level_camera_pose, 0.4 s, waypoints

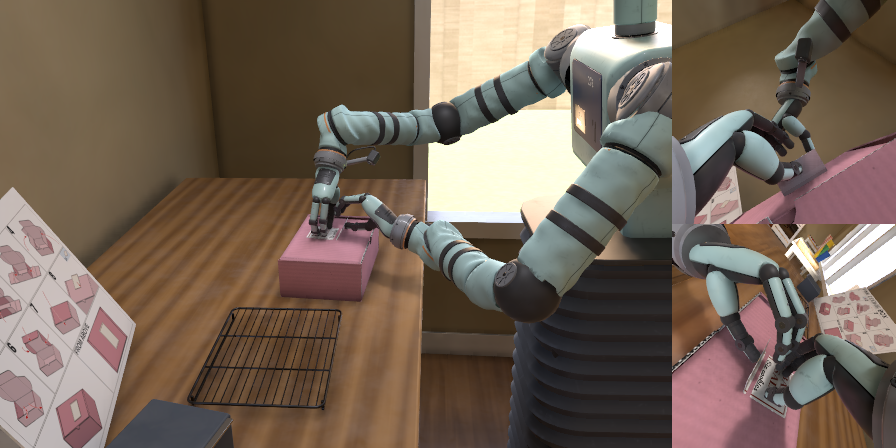R -37 492 1233, -5 100 1, -35 0 -93, 25, tips 13 20 104, 18 57 105, 3 58 105. L 2 468 1225, -76 40 51, 43 90 -6, 18, tips 12 -22 104, 18 -53 105, 3 -53 105. Base. Camera 1378, -1 37 93, 100 3 0
R491623558495600501465500407025t500500500i500500500m500500500 L501617556424540551543590494018t500500500i500500500m500500500 B500500500

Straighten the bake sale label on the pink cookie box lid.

R490625559496600502464500407024t500501500i500502501 L502617556424540551543590494003t502493498 B500501500
